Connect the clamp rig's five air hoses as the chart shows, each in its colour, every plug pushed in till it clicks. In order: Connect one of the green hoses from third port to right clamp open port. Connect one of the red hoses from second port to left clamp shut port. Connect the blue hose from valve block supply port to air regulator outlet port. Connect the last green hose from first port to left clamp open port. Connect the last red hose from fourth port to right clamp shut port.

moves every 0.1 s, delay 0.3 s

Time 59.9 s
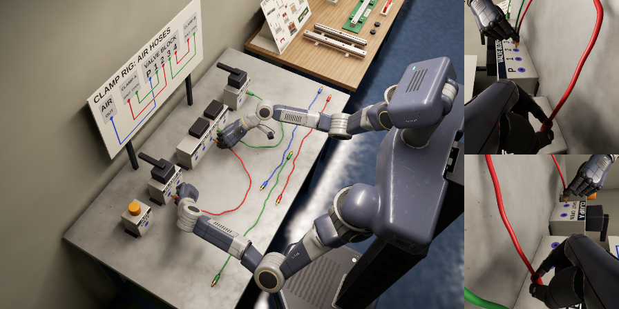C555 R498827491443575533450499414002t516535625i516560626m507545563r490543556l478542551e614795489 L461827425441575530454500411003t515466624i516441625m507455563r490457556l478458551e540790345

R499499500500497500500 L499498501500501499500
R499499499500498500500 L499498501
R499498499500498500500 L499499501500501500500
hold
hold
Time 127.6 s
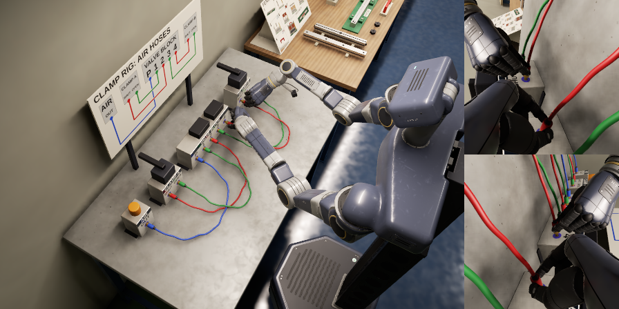C555 R525826546441575532453500412002t516534624i516559626m506545563r490543556l478542551e620788502 L508827516442575531453500412002t515465624i516440626m506455563r490457556l478459551e560784410

R495500501 L496498501t502481493i503519493
R495499502 L494498501
R495499503 L494499501
R495499502 L493499501t500481493
hold
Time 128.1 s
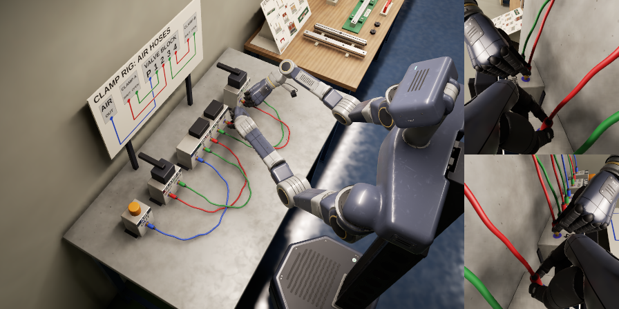C555 R525827546441575531453500412002t517534625i516558626m506545563r490543556l478542551e619787503 L508826516442575531453500412002t516464624i516440626m506455563r490457556l478459551e560784411

hold
hold
hold
R498499500t500510497i502490497 L497499499t500490497i502510497
R500499499t499500500i500499500 L499499499t499500500i500501500
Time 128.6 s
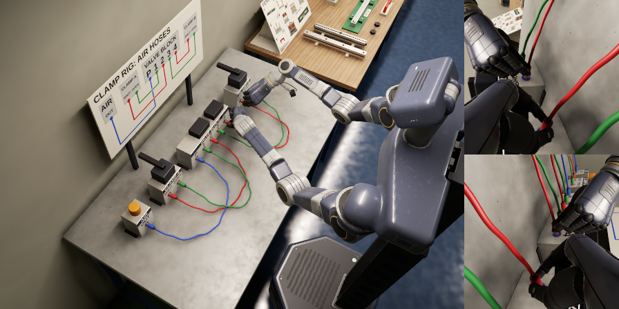C555 R524826547441575531453500412002t517534625i516558626m506545563r490543556l478542551e618786503 L507827516442575531453500412001t516464624i516440626m506455563r490457556l478459551e559782412

R500500499t500499500i500501500 Lt500502500i500499500
R501500498t500498500i499503500 L501499498t500502500i499497500
R505500496t500497500i499504500 L505500495t500503500i499496500
R510500493t500501500i500499500 L510501493t500499500i500501500
R511500493t500497500i500503500 L512500494t500503500i500499500m500500502r500501502l500501501
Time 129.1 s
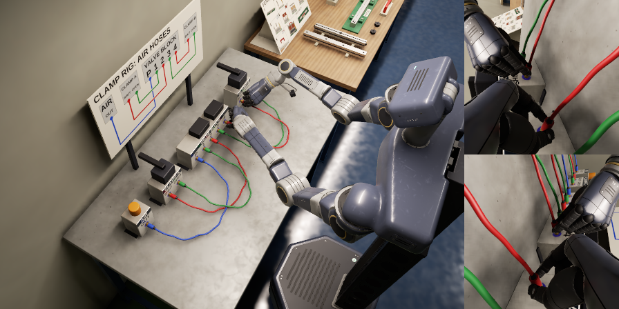C555 R524826547441574532452500412005t517532625i516559626m506545563r490543556l478542551e619787503 L507826517441575531453500412005t516466625i516439626m506455563r490457556l478459551e559783411

R509501494t500499499m500500502r500499502l500499501 L510500495t499502500m500503504r500503503l501503503
Rt499499499r500500503l500499503 L505500496m500501507r500502506l501502505
Rm500499507r500498505l500499503 Lm500500504r500501504
R500499499t499500500i500500499m500500505r500500504l501498504 Lm500500503r500500503l500500503
Rt499504500i501493499m500499508r500498507l501499506 L500499499t500495500i501507500m500500506r500500505l500500504
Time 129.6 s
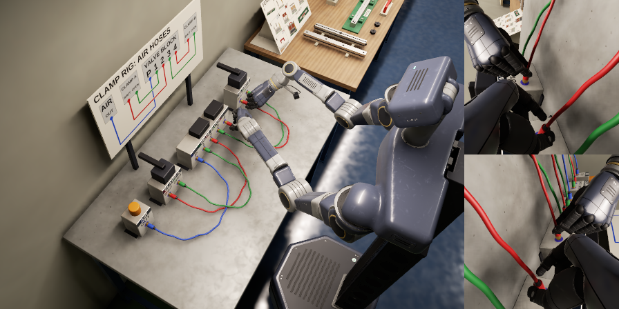C555 R528827544441574532452500412009t517530624i515563626m507545564r490543557l478541552e622790500 L511827514441575531453500412008t516469625i515436626m507457566r490460558l479461553e562787408

Ri500494500 Lt500494500
R502499498t499504500l500500503 L502499498i501508499
Rt499504500i500495500 Lt500494499i501508499
Rt500504500i501494500 Lt500494500
Rt500504500i501494500 Lt500496499i500504499
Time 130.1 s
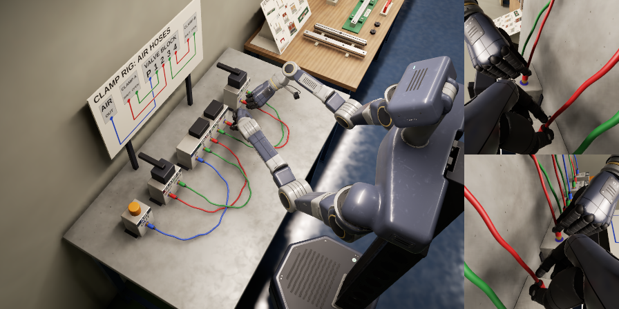C555 R528827544441574532452500412003t515533624i516559626m507543573r490540566l479539559e623790500 L511827514441575531453500412001t515465625i516442626m507457574r490460566l479461559e562787408

Rt500501500 Lt500489497i501510497m500500498r500500498l500500499
Rt501507498i501492497r500500499l500500499 Lt501483494i503517494m500500497r500500497l501500497
Rt501513496i502486495m500500497r500500497l501500497 Lt501482494i503518493m500500497
Rt502516495i503484494 L500499499m500500497r500500497l501499497
Rt501515495m500500497r500500497l501501497 Lm500500497r500500497
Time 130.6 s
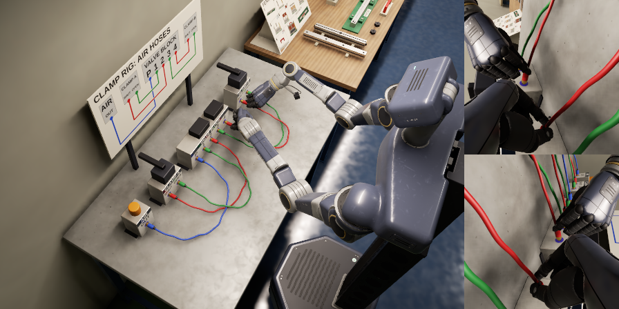C555 R528827544441574532452500412000t515535625i516554626m507543574r490540566l478539560e623790500 L511827514441575531453500412000t515463625i516445626m507457573r490460565l479461559e562787408

Rm500500497r500500497l501501497 Lm500500497l500500498
Rm500500497 Lm500500497r500500497l500500498
Rt500513496i500486495m500500497r500500497l500500498
Rt500509498i500491497m500500497l500500498 Lm500500497r500499497l500499498
Rt500508498i500491497m500500497r500501497
Rt501511497i502489496l500501499 Lm500500497l500499498
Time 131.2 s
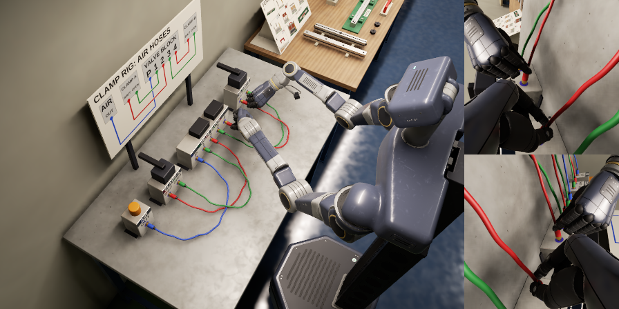C555 R528827544441574532452500412000t516536625i518553626m507543569r490540561l479540555e623790500 L511827514441575531453500412000t515463625i516446626m507457568r491460560l479460554e562787408

Rm500501498l500501499 Lm500499498r499499498
Ri502488496r499501499
Rt501511497m500501498l500501499
R498498499r500501499 L499498500m500499499r500498499l500499499
R497497499t501513496i502486495r500501499 L498497500
R495497500t501515495i502484494r500501499 L496497501
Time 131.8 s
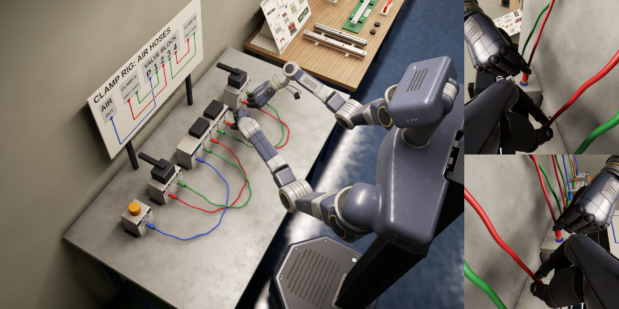C555 R528827544441574532452500412000t515537625i516554626m507544564r490541558l479541552e623790500 L511827514441575531453500412000t515463625i516446626m507456564r490459556l479459551e562787408

R493497502t502516495i503483494 L493497502
R492497504500500501500t501517494i503482493 L491497502
R490498505t501517494 L489498502
R489499505 L487498503
R488498506 L486497504
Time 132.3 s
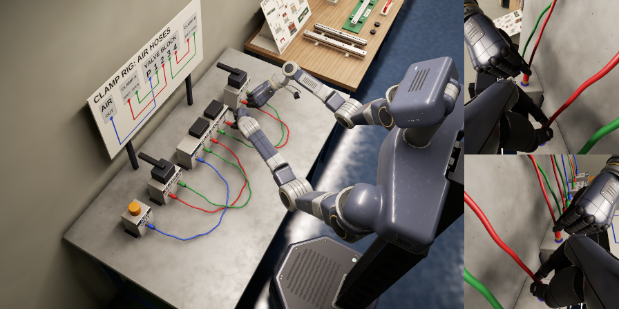C555 R528827544442575531453500412000t515536625i516553626m507545563r490543556l478542551e622790501 L511827515442575531453500412000t515463625i516446626m507455563r490457555l478458550e562786409

R486497507 L484497504
R486498507 L483497504
L486499503
hold
hold
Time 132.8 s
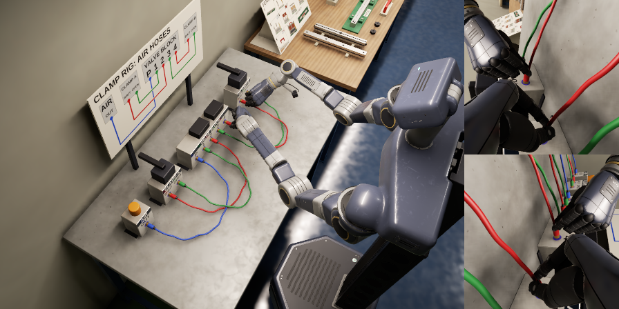C555 R526826545442575531453499412000t518537625i518554626m507545563r490543556l478542551e619787502 L509826516442576531453500412000t518463625i516446626m507455563r490457555l478458550e560783411

R492499503 L490499502t498482494i503516494
R495499501t497510497i501489496m500500502r500500502l501499501 L493499501t497489496i501509497m500500502r500501502l500501501
R498500500t496498499i498503499m500499507r500497504l500500503 L495500500t496501498i499496499m500502507r500502506l501501503
R500498498t496490499i498513499m500499507r500498505l500498504 L498498499t496510499i498487499m500500508r500501506l501502507
R501490497t496488500i498514499m500500506r500499504l501498506 L499490498t496511499i499485499m500501505r500502508l500502505
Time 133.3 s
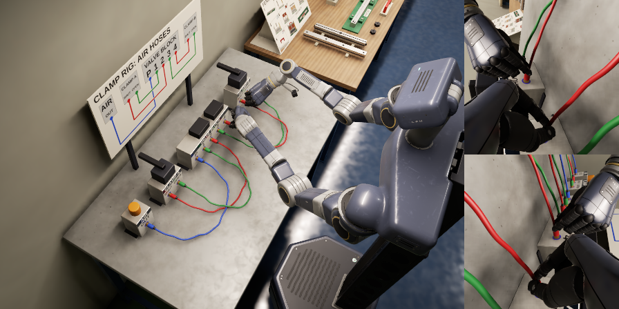C555 R526826545442575531453499412000t519537625i518554627m507545563r490543556l478542551e619787503 L509826516442576531453500412000t519464625i517446626m507455563r490457555l478458550e559783411

R505480496t497489500i498513499m500500502r500500503l501498505 L503479496t497512500i498486500m500500502r500501505
R514468495t499495500i499505500m500500502r500500502 L512470489t499505500i499495500m499500502r500501503l500500502
R522461494t500499500m500500502r500500502l500500502e515501503 L517463483t500501500r500500501
R528463494t500501500i500499500r500500502e517501503 L519463478t500499500i500502500m500500502l501500502
R530468494m499500502r500500502 L520467476m500500502
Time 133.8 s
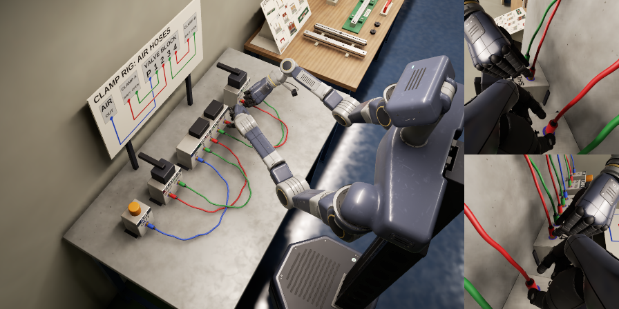C555 R526822545441575531453500412015t515525624i516568625m507544571r490540563l479539558e621789502 L508822515442575531454500411016t515474624i515432625m507456571r490460565l478461557e560785409

R528474495t500501500i500499500 L518474477t500499500e510511492
R524479497r500500501 L515480479m500500501l500500501
R519485497m500500501 L512485483
R514489497 L509489488
R507493498 L505494493
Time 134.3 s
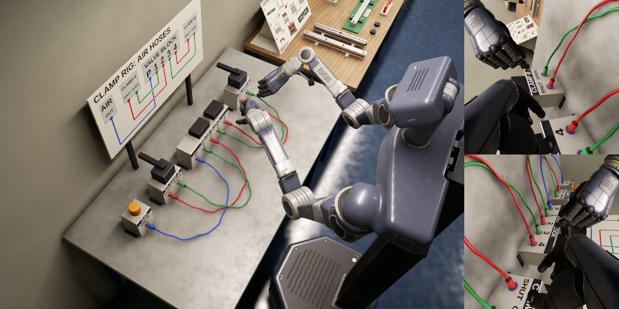C555 R541804543441574532452500412016t515525624i515569625m506544574r490540565l479539560e631791501 L519804505441575531453500412017t515475624i515431625m506456573r490460566l479461559e566792403

R502497499
hold
hold
hold
hold
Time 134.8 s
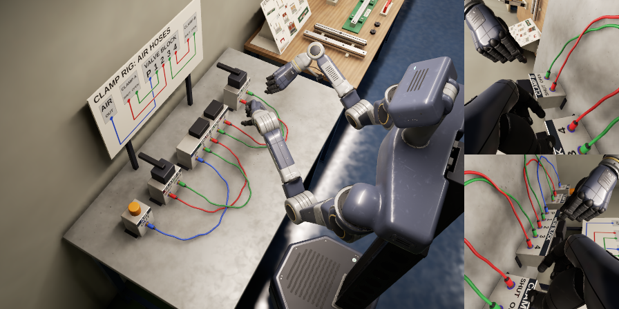C555 R547799542441574531453499412016t515525624i515569625m506543574r490540566l479539560e633792501 L523799499441575531453500412016t515475624i515431625m506456574r490460566l479461560e567795401

hold
hold
hold
hold
hold
